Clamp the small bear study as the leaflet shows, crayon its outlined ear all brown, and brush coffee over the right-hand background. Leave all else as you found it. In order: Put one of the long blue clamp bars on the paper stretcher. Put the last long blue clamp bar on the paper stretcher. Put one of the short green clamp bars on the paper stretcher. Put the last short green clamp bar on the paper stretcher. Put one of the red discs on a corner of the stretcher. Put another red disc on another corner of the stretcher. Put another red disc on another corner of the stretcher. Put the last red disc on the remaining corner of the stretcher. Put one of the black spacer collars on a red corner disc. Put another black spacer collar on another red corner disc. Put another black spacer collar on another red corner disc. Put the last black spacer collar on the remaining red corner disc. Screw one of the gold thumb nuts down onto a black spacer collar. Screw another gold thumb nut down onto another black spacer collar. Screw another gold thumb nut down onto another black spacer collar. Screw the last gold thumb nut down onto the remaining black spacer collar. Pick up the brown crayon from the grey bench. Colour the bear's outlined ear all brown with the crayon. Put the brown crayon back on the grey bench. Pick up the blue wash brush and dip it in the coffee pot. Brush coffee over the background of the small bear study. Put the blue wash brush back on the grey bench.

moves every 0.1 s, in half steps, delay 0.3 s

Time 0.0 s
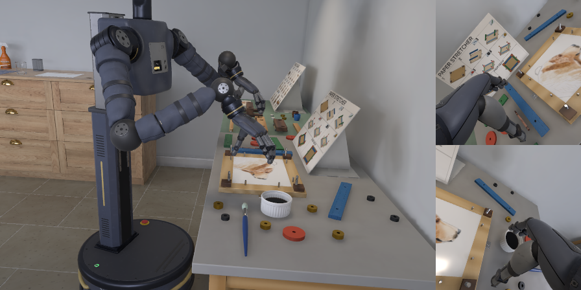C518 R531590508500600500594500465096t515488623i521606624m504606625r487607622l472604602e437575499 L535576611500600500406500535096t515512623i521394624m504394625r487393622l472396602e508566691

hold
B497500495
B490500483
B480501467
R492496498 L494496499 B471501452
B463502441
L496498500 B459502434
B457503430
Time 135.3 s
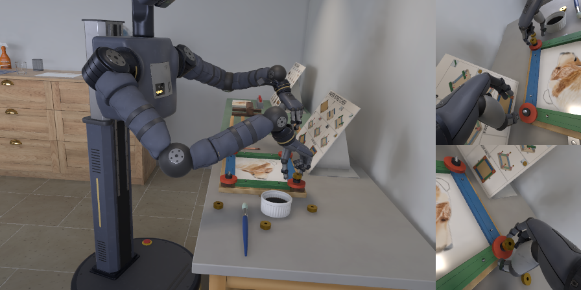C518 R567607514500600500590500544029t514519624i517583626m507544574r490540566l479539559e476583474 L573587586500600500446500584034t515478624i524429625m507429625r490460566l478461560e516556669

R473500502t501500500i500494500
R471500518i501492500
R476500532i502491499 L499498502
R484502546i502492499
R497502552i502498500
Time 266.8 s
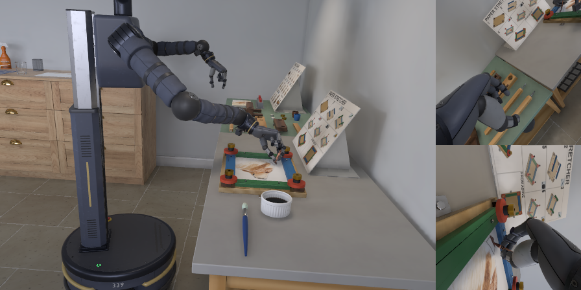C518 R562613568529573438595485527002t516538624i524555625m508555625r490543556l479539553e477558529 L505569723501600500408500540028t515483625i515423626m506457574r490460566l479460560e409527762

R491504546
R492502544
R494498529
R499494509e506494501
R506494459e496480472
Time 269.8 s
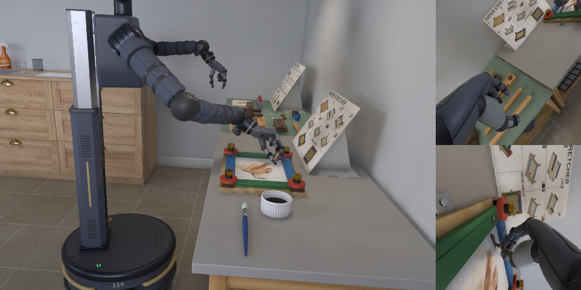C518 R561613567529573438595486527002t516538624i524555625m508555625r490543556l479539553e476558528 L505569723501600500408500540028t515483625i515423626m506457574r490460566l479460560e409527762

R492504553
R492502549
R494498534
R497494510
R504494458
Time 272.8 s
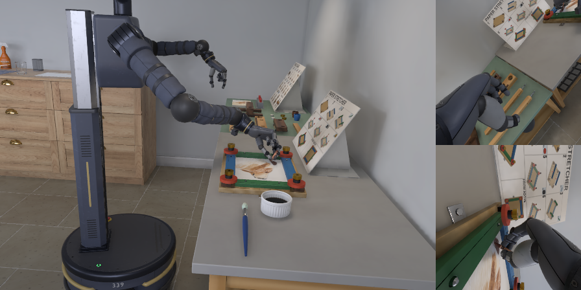C518 R558613575530573438594486530002t515538624i524555625m508555625r490543556l479539553e477560532 L504569722501600500408500540028t515483625i515423626m506457574r490460566l479461560e409527762

R508504432
R500508484
R494506529
R491504550
R490504559
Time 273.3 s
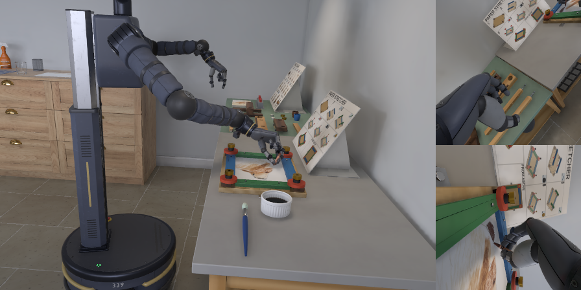C518 R560613563530573438594486530002t515538624i524555625m508555625r490543556l479539553e474556525 L504569722501600500408500540028t515483625i515423626m506457574r490460566l479461560e409527762

R492502553
R494498534
R497494512
R499494490
R500498477
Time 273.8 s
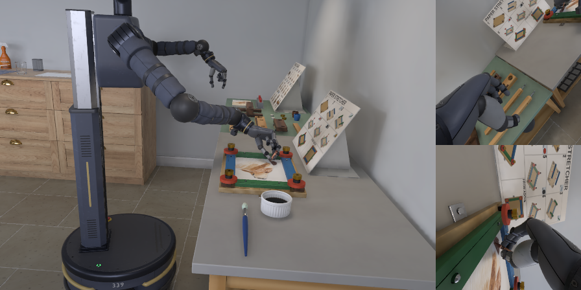C518 R558613575530573438594486530002t515538624i524555625m508555625r490543556l479539553e476560532 L504569722501600500408500540028t515483625i515423626m506457574r490460566l479461560e409527762

R500506484
R498510499
R496506514
R496502519
R497498512
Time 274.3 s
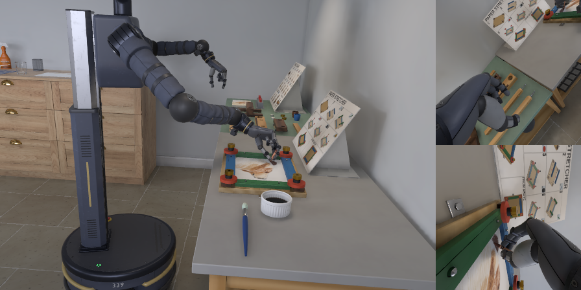C518 R558613572530573438594486530002t515538624i524555625m508555625r490543556l479539553e476559530 L504569722501600500408500540028t515483625i515423626m506457574r490460566l479461560e409527762

R501492503500502500500
R502478489505506503500e506484490
R504466477510510506500
R506466466514514508500
R507474465514516511500
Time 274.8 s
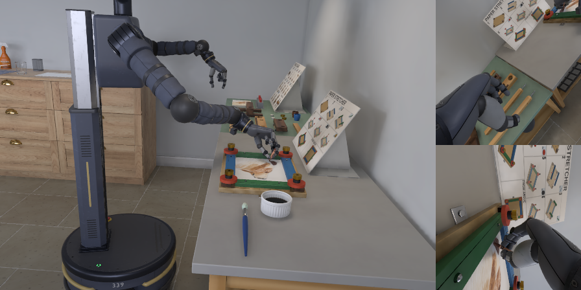C518 R557612575529573438595486529002t515538624i524555625m508555625r490543556l479539553e476560532 L505569722501600500408500540028t515483625i515423626m506457574r490460566l479461560e409527762

R507480465514516511500
R506486471512514507500
R504492481507508504500
hold
hold
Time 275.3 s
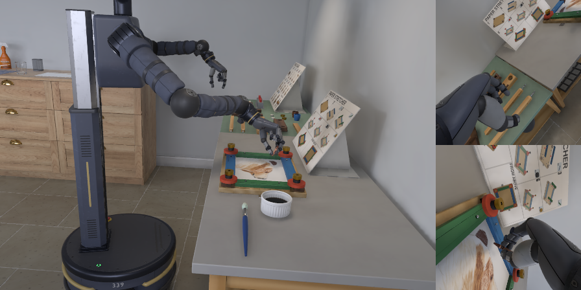C518 R558606567516582445598491516002t515538624i524555625m508555625r490543556l479539553e477555527 L505569722501600500408500540028t515483625i515423626m506457574r490460566l479461560e409527762

hold
R507482516505510496500
R515468534510522492500
R520476552516534489500
R522494564520544486500
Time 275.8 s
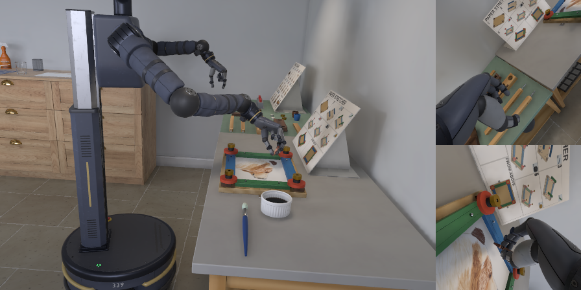C518 R559605565513584447599492511002t515538624i524555625m508555625r490543556l479539553e477554526 L505569722501600500408500540028t515483625i515423626m506457574r490460566l479461560e409527762

R519504570519548483500
R515508569519548483500e527518591
R508512565522546483500
R503510565522546483500
R497514563521548485500
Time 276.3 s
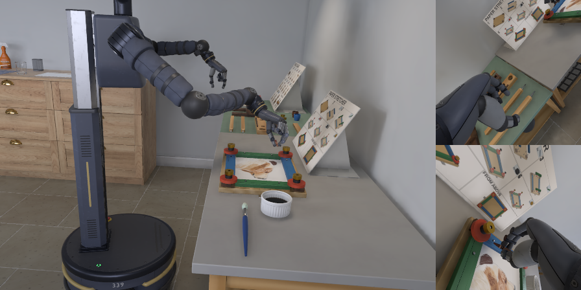C518 R564602581506591458594481473002t515538624i524555625m508555625r490543556l479539553e484560544 L505569722501600500408500540028t515483625i515423626m506457574r490460566l479461560e409527762

R493516563519548483500
R484518562520548482500
R479518562522546483500
R474520559521546485500
R470520559521548485500
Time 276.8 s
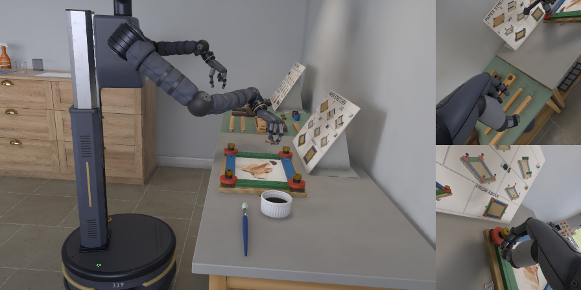C518 R563606599505597475569478431002t515538624i524555625m508555625r490543556l479539553e487563568 L505569722501600500408500540028t515483625i515423626m506457574r490460566l479460560e409527762

R463522557522548483500
R459526557522546483500e486500550
R453530556521546485500e491496539
R453532551518544485500e491496534
R464538537514532488500e491500523
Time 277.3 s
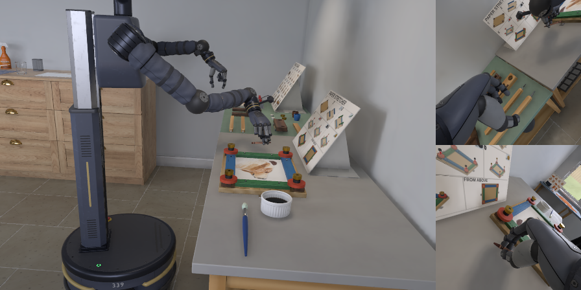C518 R555612616513599491529488405002t515538624i524555625m508555625r490543556l479539553e484565587 L505569722501600500408500540028t515483625i515423626m506457574r490460566l479460560e409527762

R478538522510520494500e495500513
R490524508505510499500e500498504
hold
R500502500m499493496l500498501
hold
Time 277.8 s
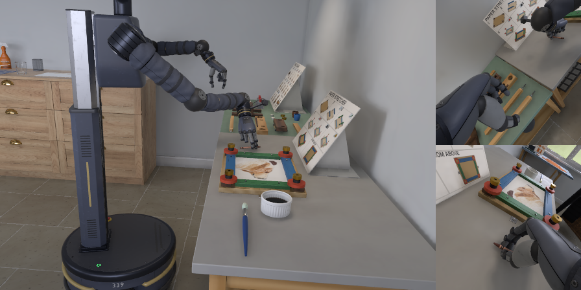C518 R546621626522598499499499400002t515538624i524555625m508555624r490543556l479539553e481565595 L504569722501600500408500540028t515483625i515423626m506457574r490460566l479461560e409527762

Rt501515494i498493497m499494497l500499501
R500500500t500505498i499498499m499498499l500501500
R501498498t500499500i500501500m499500500
R501500498t500498500i500502500m500502500l500501499e506496494
R500502500t500497500i500503500m500503500e509494493
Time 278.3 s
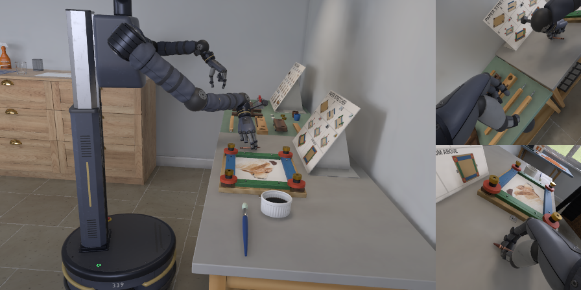C518 R546621627522598499499499400003t515538624i523555625m508556624r489543556l478538554e481564595 L504569722501600500408500540028t515483625i515423626m506457574r490460566l479461560e409527762

Rt500496500i500504500m501504500e508494495
R501498498t500491500i500509500m500511501r500499502l501500503
R501490498m500513501r500498506e507494492
R504480498500496500500t500495500m498510501r500498505e512490484
R522462483499480502500m499502500r500499507l501500502
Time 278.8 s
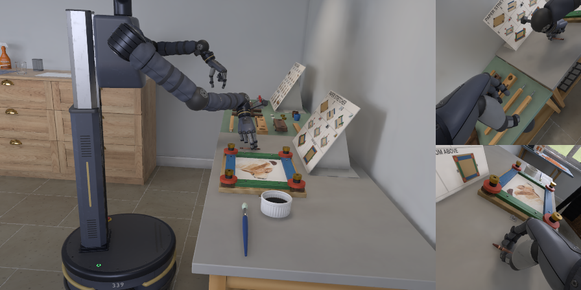C518 R546621627522598499499499400011t515533624i523560625m508559624r489543555l478539553e483564594 L505569722501600500408500540028t515483625i515423626m506457574r490460566l479461560e409527762

R539448465497462505500i500501500m499498500
R548448454494450506500r500500504l501500502
R547454449494444506500
R542460446494442506500l500500502
R536460444494442506500
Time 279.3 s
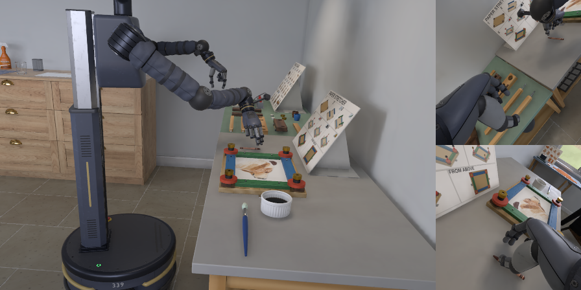C518 R552612622520598501518498402026t515526624i523567625m507568625r490541564l478539557e487561586 L505569723501600500408500540028t515483625i515423626m506457574r490460566l479461560e409527762

R527462444494442506500e507476402
R518464443494444506500
R511466442494444506500
R506466439493442508500
R498464436494442506500
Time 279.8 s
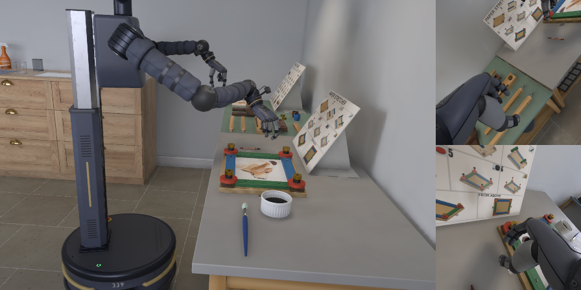C518 R561602609513599504562495422026t515526624i523567625m506568625r490541565l478539560e491557561 L505569722501600500408500540028t515483625i515423626m506457574r490460566l479461560e409527762

R490466436494444506500
R482468433494444506500
R476470435496444507500
R475474443496452507500
R479480457497464505500
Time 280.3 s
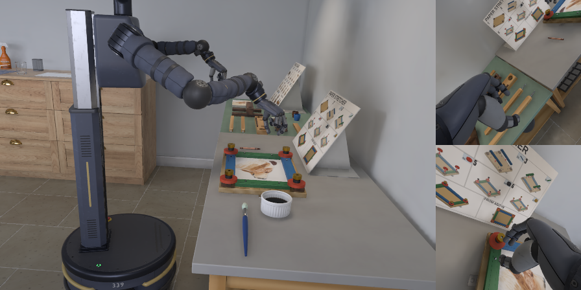C518 R561593592505600503594496465026t515526624i523567625m506568625r490541565l478539560e486549534 L505569722501600500408500540028t515483625i515423626m506457574r490460566l479461560e409527762

R488488477498480503500
hold
R500500500500500500500
hold
hold
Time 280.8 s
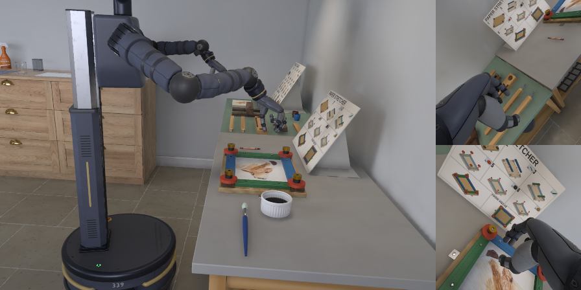C518 R556587579500600500600500503026t515526624i523567625m506568625r490541565l478539560e477541517 L504569722501600500408500540028t515483625i515423626m506457574r490460566l479461560e409527762

B501500493
B504500480
R501500498 L501500498 B506500464
L505500496 B508500451
R500502496 B510499441
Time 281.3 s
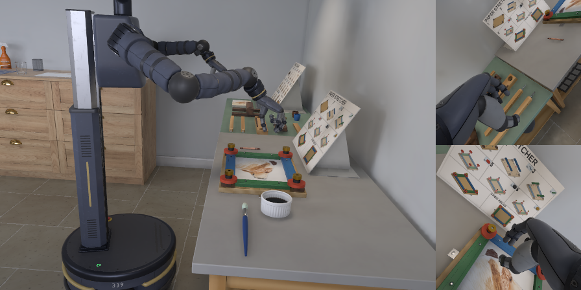C518 R555587577500600500600500501026t515526624i523567625m506568625r490541565l478539560e477541517 L506569721501600500409501541028t515483625i515423626m506457574r490460566l479461560e410527762

B512499433
R499500497 L501500498 B512499429
B512499427
B512499429
R498500499 B511499434
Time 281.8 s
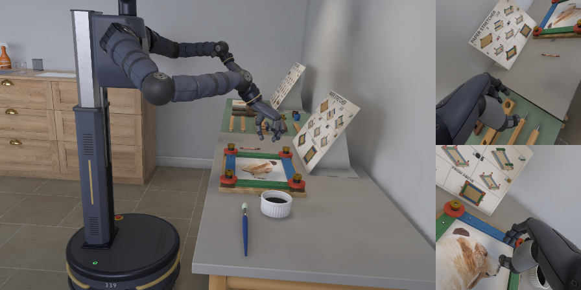C518 R547587545500600500598500480026t515526624i523567625m506568625r490541565l478539560e460541503 L530569696501600500419500559028t515483625i515423626m506457574r490460566l479461560e441527757

B510499442
B508499452
R501498503 L498500503 B506500464
B504500478
R501498503
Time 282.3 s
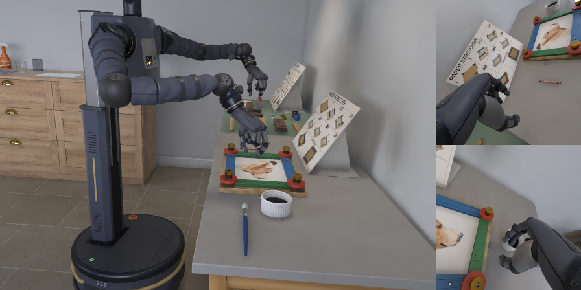C518 R529587510500600500590500457026t515526624i523567625m506568625r490541565l478539560e433541491 L549569660501600500436500577028t515483625i515423626m506457574r490460566l479460560e480528741

R502498504 L500500504
hold
L499498502
hold
hold
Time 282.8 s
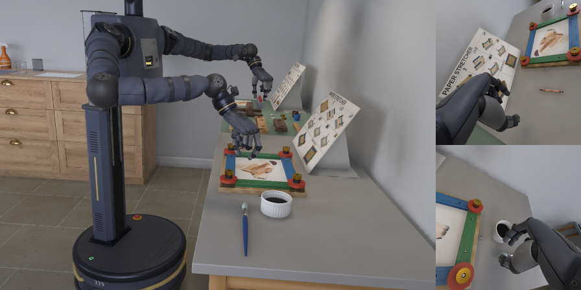C518 R525587503500600500588500452026t515526624i523567625m506568625r490541565l478539560e426541489 L552569653501600500440500580028t515483625i515423626m506457574r490460566l479461560e490527735

hold
hold
R498518464500488500500t500496500i500504500m500504500
R498538425502476501500
R497552396503468499500
R498560387504466498500
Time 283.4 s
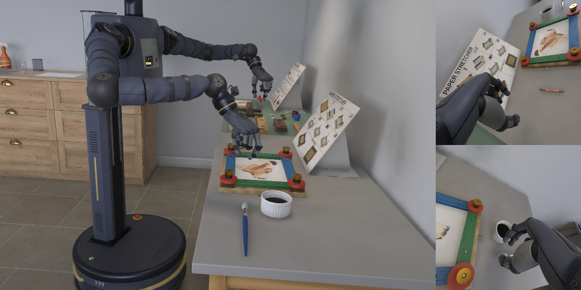C518 R525587503500600500588500452026t515526624i523567625m506568625r490541565l478539560e426541489 L552569653501600500440500580028t515483625i515423626m506457574r490460566l479461560e489527735

R497564389502466497500
R497564396501468498500
R496562416499474497500
R499558439499480497500
R499540467
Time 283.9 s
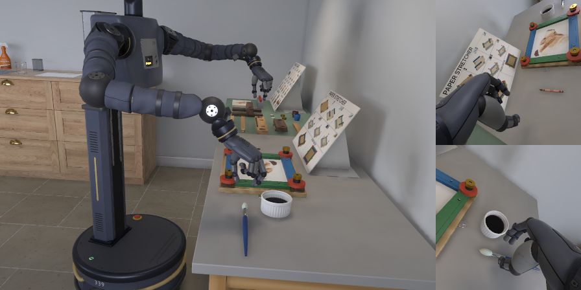C518 R524601478500600502598501479034t515522624i523571625m506571625r490541565l478539560e422541488 L552569653501600500440500580028t515483625i515423626m506457574r490460566l479460560e489527735

hold
hold
hold
R499518497
R499536497500498500500
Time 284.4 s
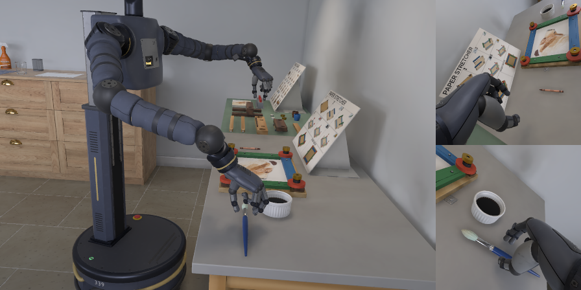C518 R524613464500600503600500493034t515522624i523571625m506571625r490541565l478539560e429546492 L552569653501600500440500580028t515483625i515423626m506457574r490460566l479461560e489527735

R500542500
R500534500
R498520499
hold
R500500500
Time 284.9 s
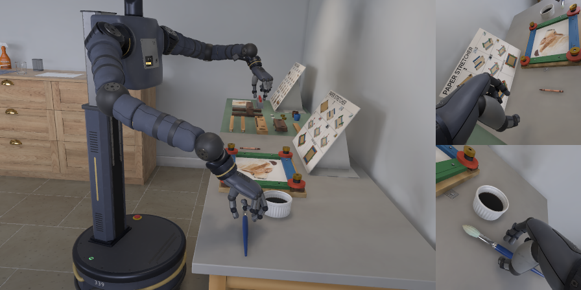C518 R524617464500600503600500494034t515522624i523571625m506571625r490541565l478539560e431548494 L552569653501600500440500580028t515483625i515423626m506457574r490460566l479461560e489527735

hold
Rt500505500i500497500m500497500
Ri500496500m500496500
Rt500505500m500496500
Rt500504500i500496500m500496500
Rt500504500i500496500m500496500
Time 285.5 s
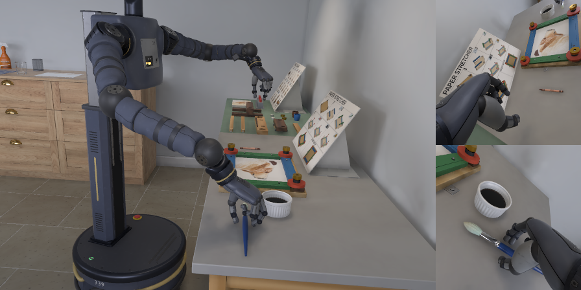C518 R524621464500600502600500494030t515525624i523570625m506570625r490541565l478539560e432550495 L552569653501600500440500580028t515483625i515423626m506457574r490460566l479461560e489527735

Rt500504500m500496500
Rt500504500i500496500m500496500
Rt500503500i500496500m500496500
Rt500504500i500496500m500496500
Rt500504500i500496500m500495500
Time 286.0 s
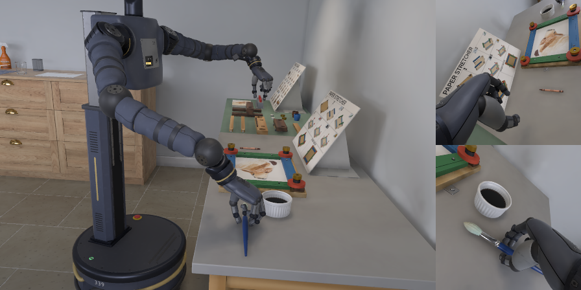C518 R524621464500600502600500494017t515531624i523564625m506564625r490541565l478539560e432550495 L552569653501600500440500580028t515483625i515423626m506457574r490460566l479461560e489527735

Rt500501500i501500500m500499500
Rt501511496i499496498m500496497r500500499l501501499
Rt502522491i498491496m499491495r500500497l501501497
Rt503527488i498487495m499487494
R502494501497500501500r500500497l501500497
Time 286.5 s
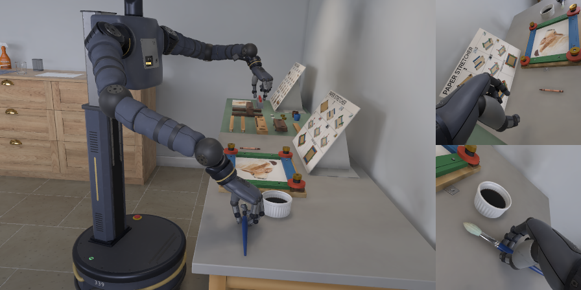C518 R524621464500600502600500494013t515533625i524561625m507561626r490541565l478539560e432549495 L552569653501600500440500580028t515483625i515423626m506457574r490460566l479461560e489527735

R513462505488498500500m499487494r500500497l501501498
R526426511478494498500t502524490i497487495l501501498
R541410517463488496500r500500497l500500498e493456477
R554412523451484496500
R562420525445484498500r500501497l500500498
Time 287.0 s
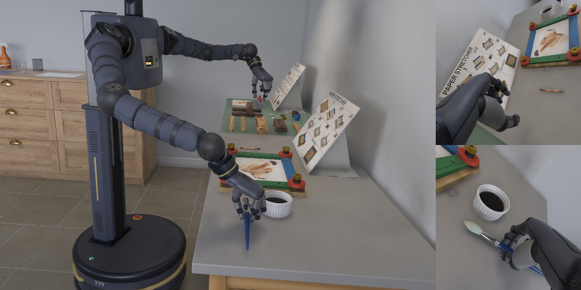C518 R526616465500600496600500495009t516536624i524560625m506560625r490541561l479540555e431548494 L552569653501600500440500580028t515483625i515423626m506457574r490460566l479461560e489527735

R562430525444484497500
R560438524444484497500
R557448522446484496500i499486495r500501498l500501499
R548470517454486496500
R535490512464490497500
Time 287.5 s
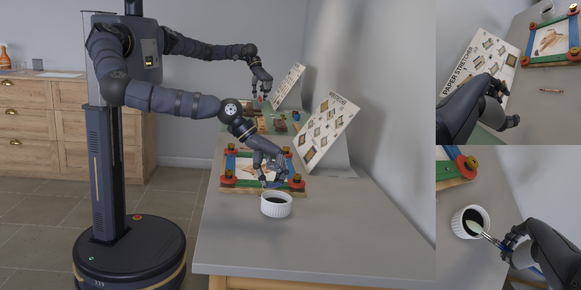C518 R541594469507587452599498510009t516536624i523560625m506560625r490542558l479540553e434540491 L552569653501600500440500580028t515483625i515423626m506457574r490460566l479461560e489527735

R519500507479494499500
hold
hold
hold
R496518500
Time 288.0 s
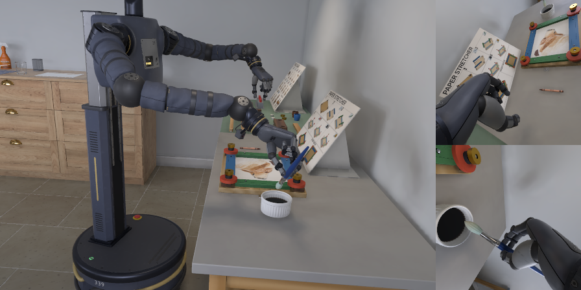C518 R551588472515568428598500520009t516536624i524560625m506560625r490542556l478541552e442541495 L552569653501600500440500580028t515483625i515423626m506457574r490460566l479461560e489527735

R493538500
R494548499
R497546498
R498542499
R499536502
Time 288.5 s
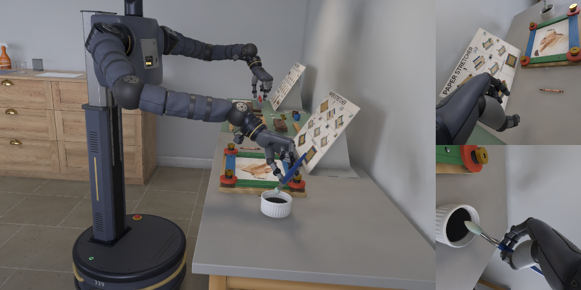C518 R550593472515568428598500520009t516536624i524560625m506560625r490542556l478541552e441543496 L552569653501600500440500580028t515483625i515423626m506457574r490460566l479461560e489527735

R501520503
R500506500
hold
hold
Rt501524490r500501499l501498502
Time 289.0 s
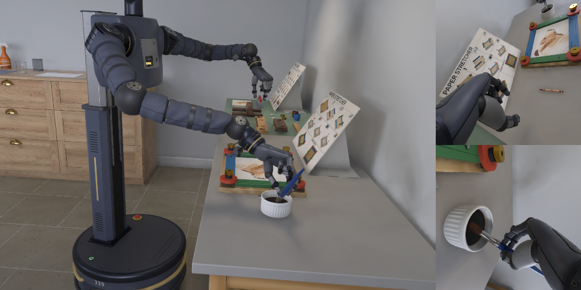C518 R550602472515568428598500520009t516536624i524560625m506560625r490542556l478541552e442548498 L552569653501600500440500580028t515483625i515423626m506457574r490460566l479461560e489527735

hold
Rl502498502
hold
hold
hold
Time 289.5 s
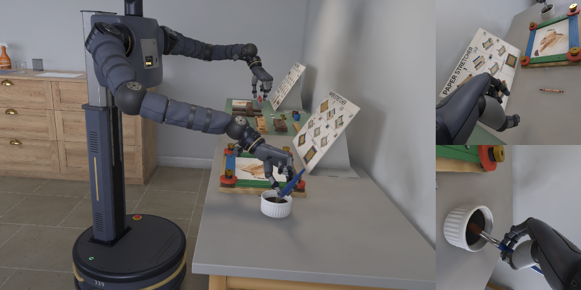C518 R550602471515568428598500520009t515535624i524560625m506560625r490543556l479539553e442548498 L552569653501600500440500580028t515483625i515423626m506457574r490460566l479460560e489527735

hold
hold
hold
R500460500e498478487
R501424505498498499500e493462477
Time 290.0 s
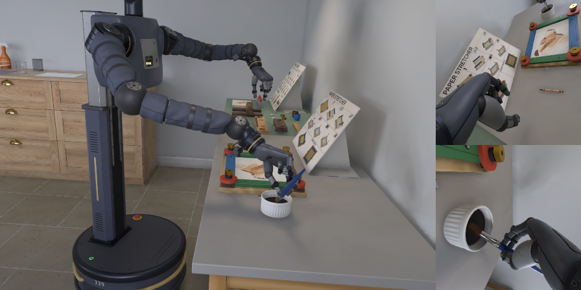C518 R550602471515568428598500520009t515535624i524560625m506560625r490543556l480539554e442548498 L552569653501600500440500580028t515483625i515423626m506457574r490460566l479460560e489527735

R504422533491486499500
R506444564483470501500
R510468585477458503500
R515488593473454502500
R514502597472452504500
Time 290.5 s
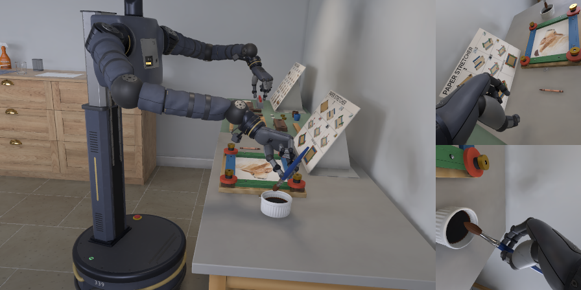C518 R550588476520565426596501527009t515535624i524560625m506560625r490543556l480539554e440542495 L552569653501600500440500580028t515483625i515423626m506457574r490460566l479461560e489527735

R513504599473450502500
R513502599473450502500
R513506596473450502500
R514506594473450502500e520486505
R514508594473450502500e526480506
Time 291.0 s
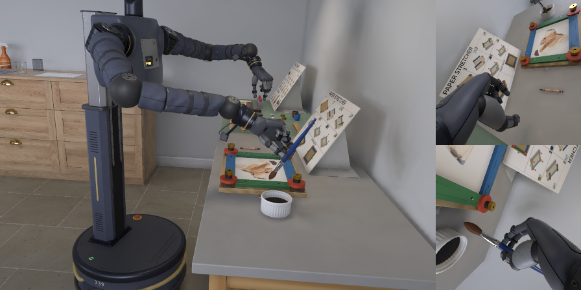C518 R555585499549548427578513561009t515535624i524560625m506560625r490543556l480539554e439541494 L552569653501600500440500580028t515483625i515423626m506457574r490460566l479461560e489527735

R515508595473450502500e532478510
R514510594473452502500e538474514
R515510593473452502500e545466518
R516512591473450502500e554456523
R517512592473450502500e561446530
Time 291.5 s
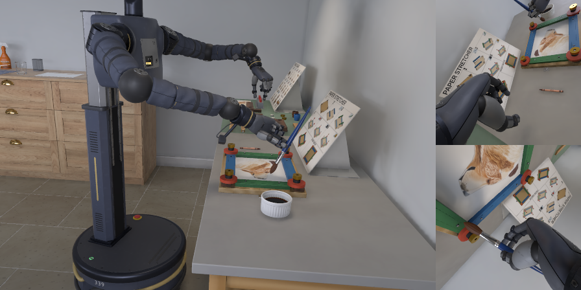C518 R560587529580531449539536585009t515535624i524560625m506560625r490543556l480539554e445538496 L552569653501600500440500580028t515483625i515423626m506457574r490460566l479460560e489527735

R516514594473450502500e567438540
R516518594473452502500
R516522586473454502500
R512532565480464502500
R509536540487476502500
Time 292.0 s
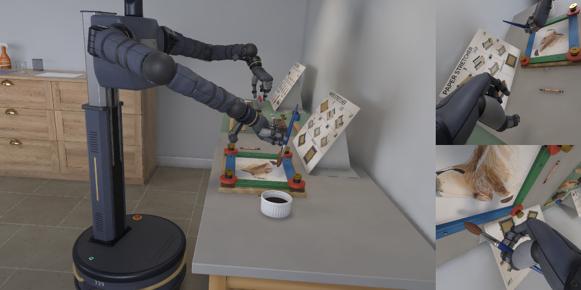C518 R565590555596524484499559581009t515535624i524560625m506560625r490543556l480539554e460526504 L552569653501600500440500580028t515483625i515423626m506457574r490460566l479461560e489528735

R502528520
hold
hold
hold
R500510500502498501500
